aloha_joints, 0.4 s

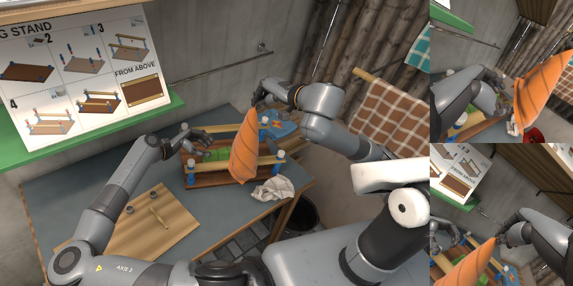R joints 59 40 -32 132 32 -96 60, 536 -23 1234, 40 17 -90, 88 19 43, 0, tips 16 46 124, 24 55 126, 6 52 126, -13 48 121. L joints 37 68 -35 102 138 -41 7, 570 109 1050, -31 -88 -37, -93 36 -9, 36, tips 17 -20 124, 26 -73 125, 6 -73 124, -15 -73 121. Torso joints 660. Base. Camera -51 303 1730, 66 -23 -71, -27 -96 7
[0.639, 1.189, -0.608, 1.786, 2.408, -0.710, 0.121, 0.38, 0.017, -0.020, 0.124, 0.026, -0.073, 0.125, 0.006, -0.073, 0.124, -0.015, -0.073, 0.121, 1.022, 0.696, -0.562, 2.309, 0.554, -1.681, 1.041, 0.00, 0.016, 0.046, 0.124, 0.024, 0.055, 0.126, 0.006, 0.052, 0.126, -0.013, 0.048, 0.121, 0.660, 0.000, 0.000, 0.000]

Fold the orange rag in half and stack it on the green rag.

[0.625, 1.206, -0.596, 1.807, 2.416, -0.706, 0.123, 0.38, 0.017, -0.020, 0.123, 0.026, -0.073, 0.125, 0.006, -0.073, 0.124, -0.015, -0.073, 0.121, 0.945, 0.730, -0.448, 2.319, 0.713, -1.531, 0.835, 0.00, 0.021, 0.077, 0.108, 0.023, 0.034, 0.116, 0.006, 0.040, 0.119, -0.012, 0.049, 0.121, 0.660, 0.000, 0.000, 0.000]
